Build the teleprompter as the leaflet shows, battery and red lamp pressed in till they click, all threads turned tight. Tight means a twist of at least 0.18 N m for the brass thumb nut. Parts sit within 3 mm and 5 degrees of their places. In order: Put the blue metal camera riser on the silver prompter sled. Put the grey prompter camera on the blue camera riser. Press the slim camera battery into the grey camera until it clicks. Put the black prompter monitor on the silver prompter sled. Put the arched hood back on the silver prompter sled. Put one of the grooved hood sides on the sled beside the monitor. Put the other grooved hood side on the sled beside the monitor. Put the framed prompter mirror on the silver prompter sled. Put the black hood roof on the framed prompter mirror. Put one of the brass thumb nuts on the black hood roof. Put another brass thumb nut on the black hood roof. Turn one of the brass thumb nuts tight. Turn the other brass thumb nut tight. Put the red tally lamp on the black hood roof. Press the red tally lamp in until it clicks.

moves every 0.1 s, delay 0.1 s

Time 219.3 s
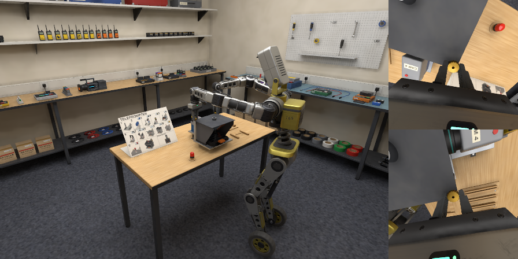C524 R538663714500600500443500582027e607603736 L496663678500600499426500433025e533608617

R500499500501548500500 L501499500501552499500
R500499500501548500500e500492496 L501499500501552499500
R500499500500549500500 L501499500501552499500
R500499500500549500500 L501499500501552499500
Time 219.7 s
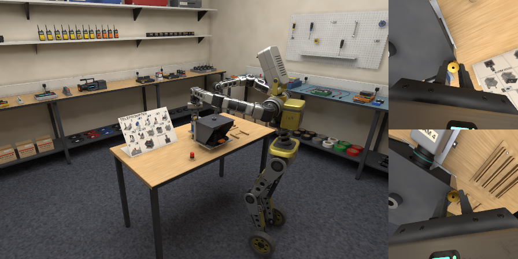C524 R538663714500600500513500599027e607601735 L496663678500600500400500505025e533609616

R500499500501549500500 L501499500500552499500
R500499500501545500500 L501499500500549499500
R500499500500528500500 L501499500500531499500
R500499500500510500500
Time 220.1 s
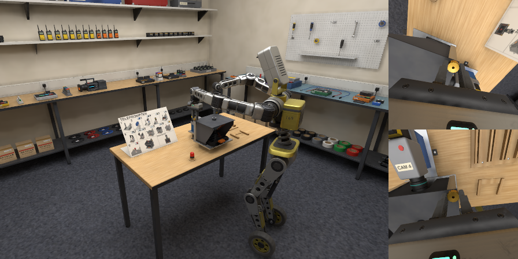C524 R538663714500600500575500566027e607599734 L496663678500600500431500572025e533610616

hold
hold
hold
R500499500500520500500 L500499500500520500500
R500499500500536500500e500492495 L500499500500536500500
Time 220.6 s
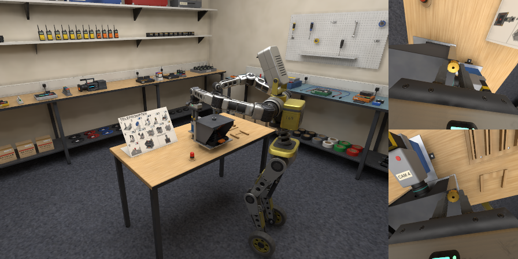C524 R538663714500600500580500559027e607598734 L496663678500600500438501578025e533610616

R500499500500526500500 L500499500500527499500
R500499500501510500500
L500499500500503500500
hold
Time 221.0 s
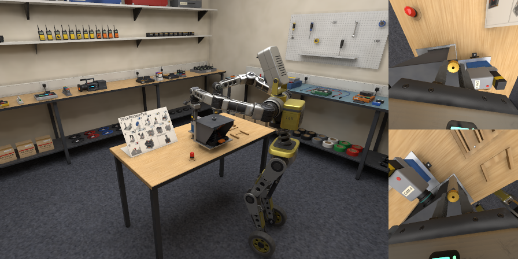C524 R538663714500600500596500528027e607596732 L496663678501600499467501594025e533611617

R500499500500500500500
R500499500500503500500
R500499500500519500500
R500499500500534500500
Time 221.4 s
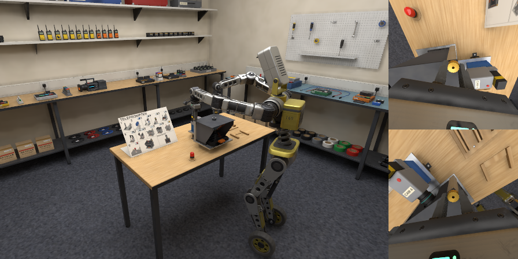C524 R538663714500600500597500523027e607596732 L496663678501600499468501595025e533611617

R500499500500526500500
R500499500500510500500
hold
hold
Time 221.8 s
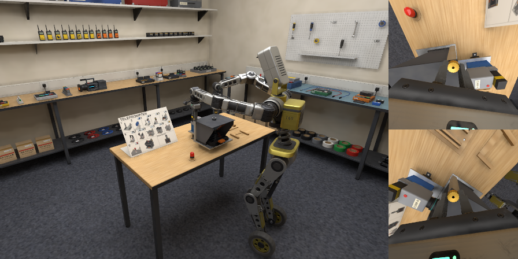C524 R538663714500600500600500494027e607595731 L496663678501600499468501595025e533611616

R500500500500519500500
R500499500500536500500
R500500499500527500500
hold
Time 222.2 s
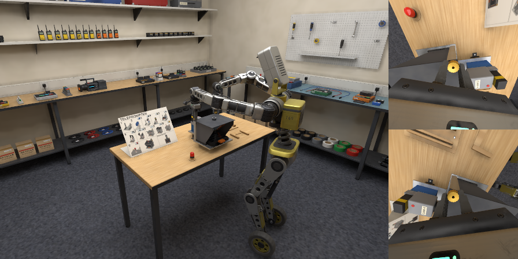C524 R538663714500600500593500463025e607594731 L496663678501600500468501595025e533611616

hold
hold
R500500500500520500500
R500500500500536501500
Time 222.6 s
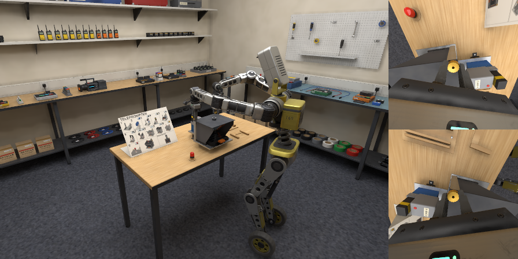C524 R538663714500600500590500457025e607594731 L496663678501600499468501595025e533611616

R500500500500528500500
hold
R500500500500503500500
hold
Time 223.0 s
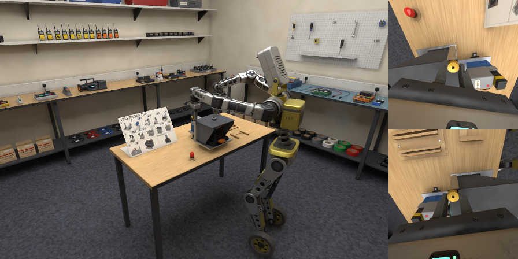C524 R538663713500600500573500432026e607592729 L496663678501600500468501595025e533611616

R500500500500501500516 L500499500500501500517
hold
hold
L501501500500500500500
hold
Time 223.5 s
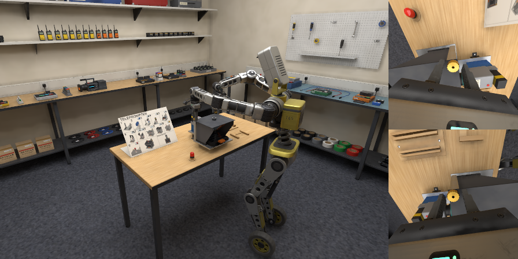C524 R538663713500600500572500431042e607592730 L496663678501600500469501595042e533611617

hold
hold
R500490500 L499491499
R502479501 L499482497
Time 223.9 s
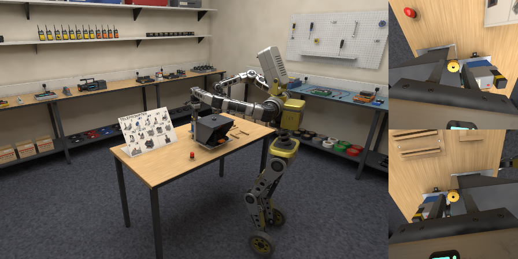C524 R538662713500600500572500431042e607592729 L496663678501600500469501595042e532611616

R515469505 L499479486502497499500
R530465510 L497482471503494497500
R542464514 L495490457503491495500
R550466516 L494500450504490494500e496500451
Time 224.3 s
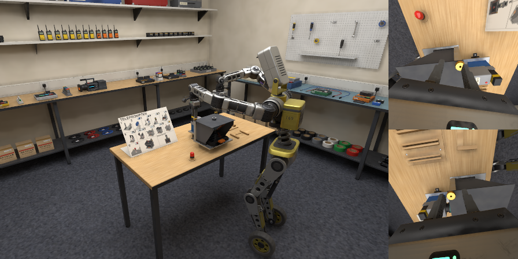C524 R547649716500600500572500431042e614585733 L495654669503600503463499593042e532608610

R553468517e553476521 L494512450504490494500
R554468518 L495522454503491494512
R554468518 L495536458502492494500
R552469518 L495545462502492495500
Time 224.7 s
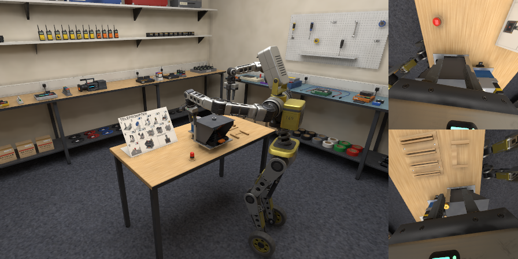C524 R570634724499600500572501431042e637575742 L492661648512599509450498587054e530610589

R542475514 L496550465502493496500
R531482510 L497551467502494496500
R516491506 L496552468502494496500
R505498502 L496550469502494496500
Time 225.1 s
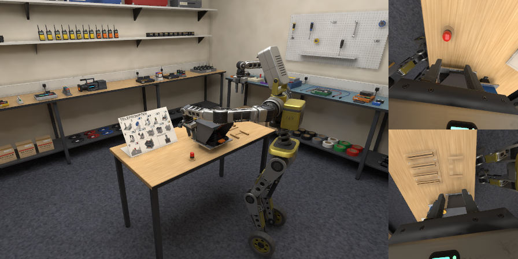C524 R586625729499600500572501431042e655574747 L490683633517598514441499581054e532620577

L497539476501495497500
L498525484501497498500
L499511493
hold
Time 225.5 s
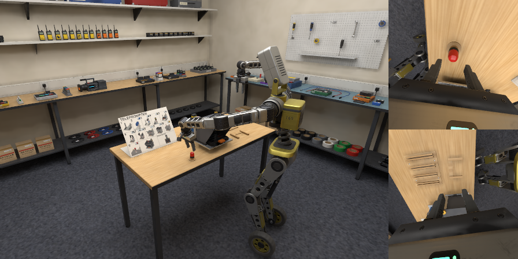C524 R587625729500600500572500431042e656574747 L489698624521596517436500577054e533627572

hold
hold
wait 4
L501509501500499500500
L502520501
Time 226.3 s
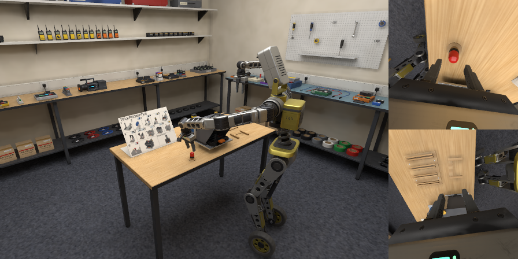C524 R587625729500600500572500431042e656574747 L489698624520597517436500577054e533628572

L502529502
L502532503
L502524502
L501513501
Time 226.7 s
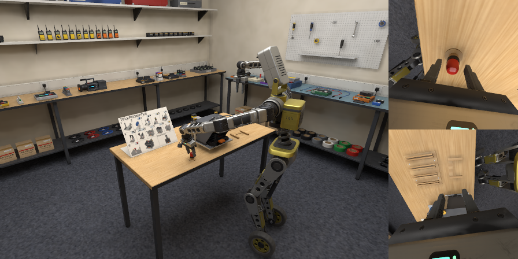C524 R587625729500600500572500431042e656574747 L490711625521596517436501577054e533633575

L501505500
hold
L500500500
L499500500499500501460
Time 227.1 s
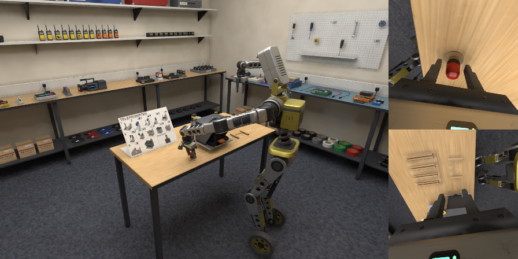C524 R587625729500600500572500431042e656574747 L490713625520596517436500577054e533634575

L500500500499500501460
L500499500500500500466
hold
hold
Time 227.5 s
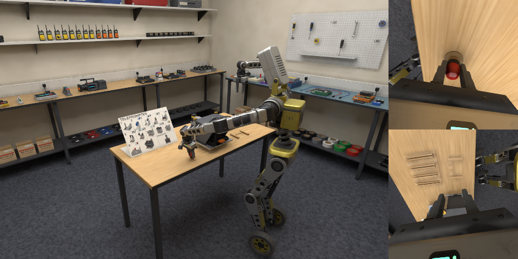C524 R587625729500600500572500431042e656574747 L490713625520597516436500576030e533634575

hold
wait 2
L500493501
L500483502e499489497
L501468511500501500500
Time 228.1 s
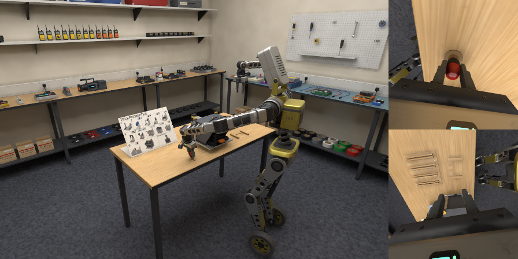C524 R587625729500600500572500431042e656574747 L490711625520597516436500577030e533634575

L502456521500503500500
L502449529500505500500
L501447533500505500500
L501447534499505500500
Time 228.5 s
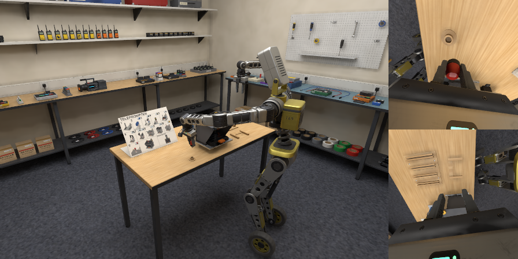C524 R587625729500600500572500431042e656574747 L491691635520597515440500580030e532626577

L502447534499505500500
L503447534500505500500
L504448534500505500500e499476530
L511454533500505500500e499477529
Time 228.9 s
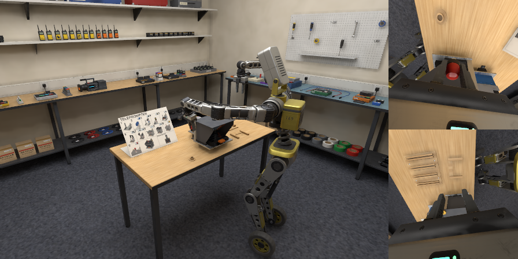C524 R587625729500600500572500431042e656574747 L492668650521597513446500584030e530617588

L519463533500506500500e502481522
L529474532500507500500
L539483531500508499500
L548492530500509499500
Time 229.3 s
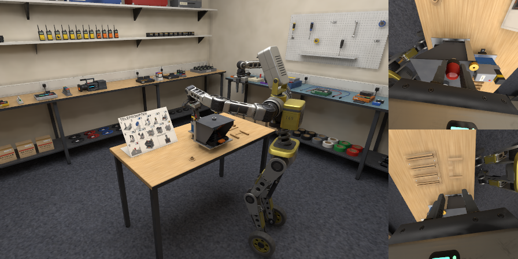C524 R587625729500600500572500431042e656574747 L502653664522597511454501589030e530609598

L552497528500509499500
L543499522500507500500
L530500515501505500500
L515500508501502499500
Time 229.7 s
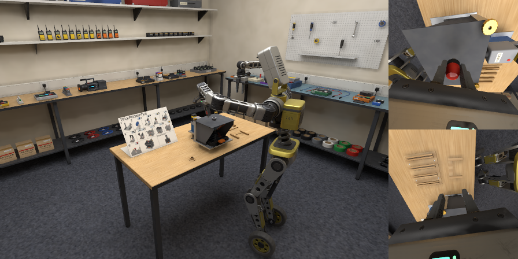C524 R587625729500600500572500431042e656574747 L522652674523597508465501594030e531607601

hold
hold
hold
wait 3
L503501501
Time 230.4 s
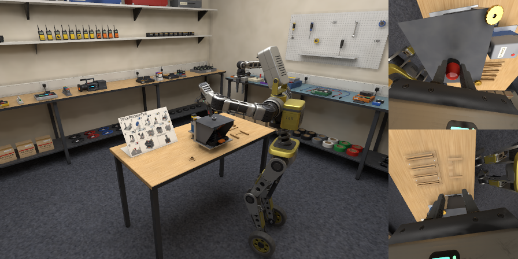C524 R587625729500600500572500431042e656574747 L524652676524597508466501594030e531607602

L507501502
L513501504500500501500
L516502506
L514501505
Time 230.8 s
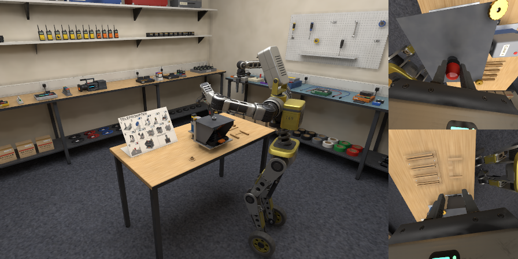C524 R587625729500600500572500431042e656574747 L527652676523597508466501594030e531607602

L509501503
L505503502
L502505501
L500506500
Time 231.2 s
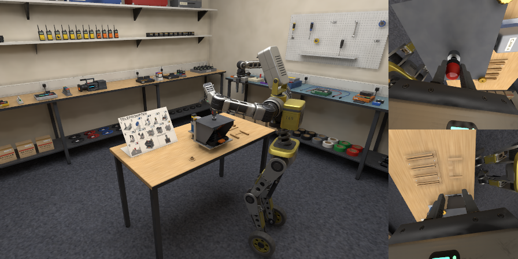C524 R587625729500600500572500431042e656574747 L532653678523597508466500594030e531607603

L499507500
L500507500
L500506500e500500500
Le501496499
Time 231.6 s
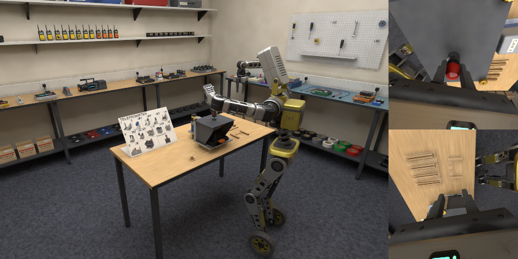C524 R587625729500600500572500431042e656574747 L532656678523597508466500594030e531608603

hold
hold
L499504500
L500507500
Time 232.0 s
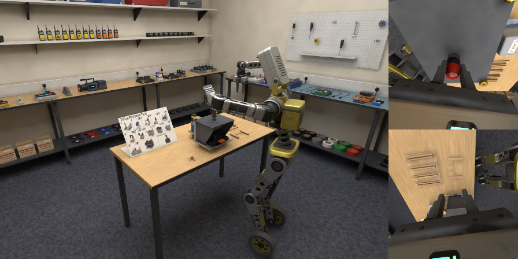C524 R587625729500600500572500431042e656574747 L532657678523597508466500594030e531607602

hold
hold
hold
L499503499500500500514
hold
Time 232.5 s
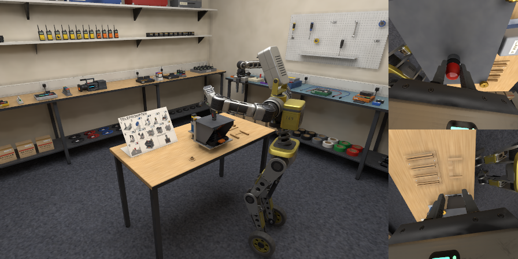C524 R587625729500600500572500431042e656574747 L532658678523597508466500594030e531608602

L500501500
hold
hold
hold
L501492501
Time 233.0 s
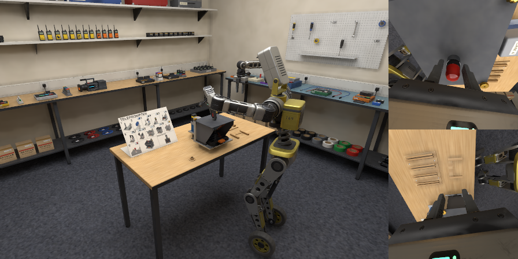C524 R587625729500600500572500431042e656574747 L532659678523597508466500594044e530608602

L503485501
L504482501
L503482501
L503482501500500499500
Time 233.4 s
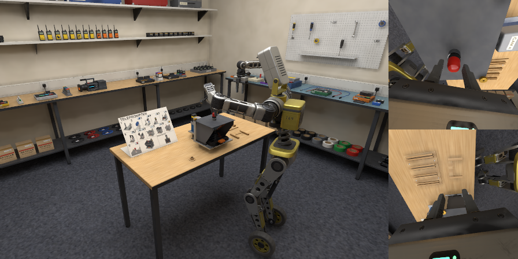C524 R587625729500600500572500431042e656574747 L533653678523597508466500594044e531606603

L503483502
L502489501
hold
hold
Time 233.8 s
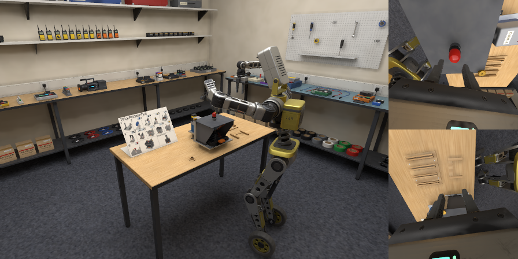C524 R587625729500600500572500431042e656574747 L534647679524597508466500594044e532603604

L500501500500500500460
L500500500500500500460
L500500500500500500470
hold
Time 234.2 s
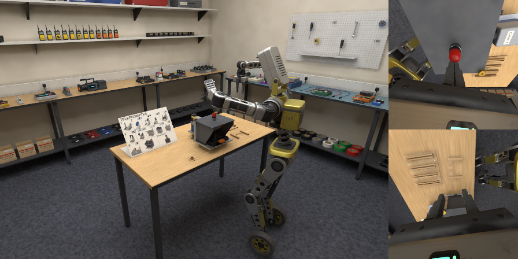C524 R587625729500600500572500431042e656574747 L534647679524597508466500594000e532604604

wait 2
L500501500
L500505500
L500508500
L499509500
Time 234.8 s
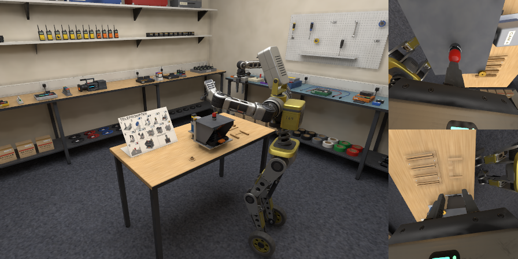C524 R587625729500600500572500431042e656574747 L534648679524597508466500594000e532604603

L500509500
L500512500
L499515500
L499515500
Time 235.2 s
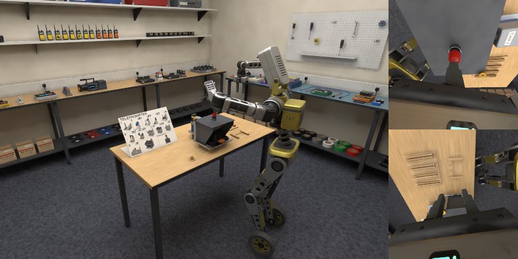C524 R587625729500600500572500431042e656574747 L534649679524597509466499594000e531605603

hold
hold
R498500501 L499508500
L500500500
L501485499
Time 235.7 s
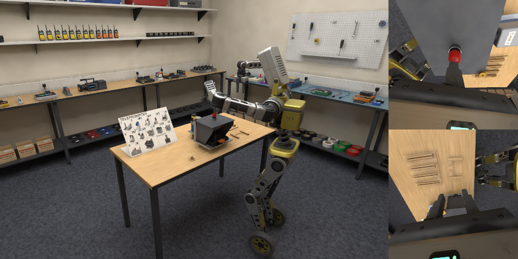C524 R587625729500600500572500431042e656574747 L534649679524597509466500594000e531605603

L504469498
L510462494
L515466491500500500540
L513475492500500500540
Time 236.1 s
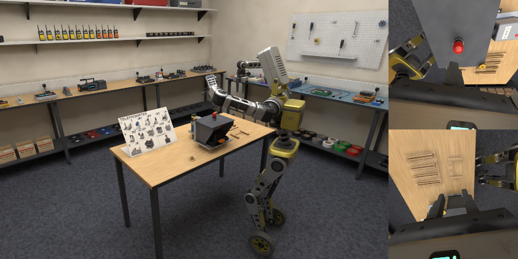C524 R587625729500600500572500431042e656574747 L537636677524597509466500594000e533600603

L509483494500500500540e504488494
L505491497500500500540e503491497
Le501498499
hold
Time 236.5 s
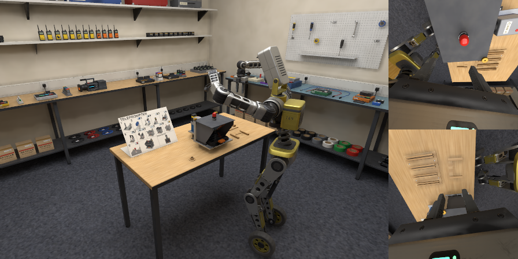C524 R587625729500600500572500431042e656574747 L540630675524597509466500594080e534595601

hold
hold
hold
hold
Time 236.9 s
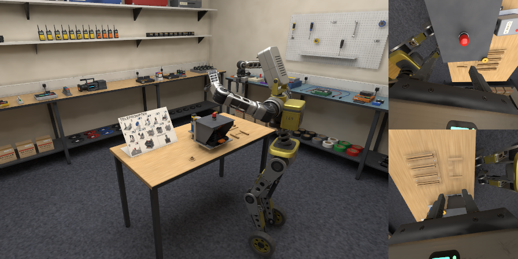C524 R587625729500600500572500431042e656574747 L540630675524597509466500594080e534596601

hold
hold
hold
hold
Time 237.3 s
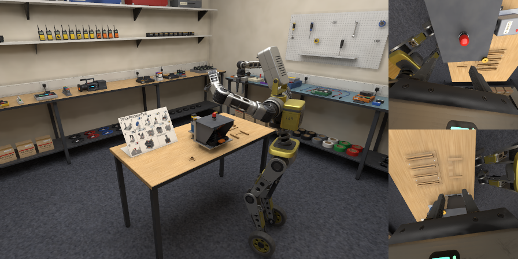C524 R587625729500600500572500431042e656574747 L540630675524597509466500594080e534596601

done
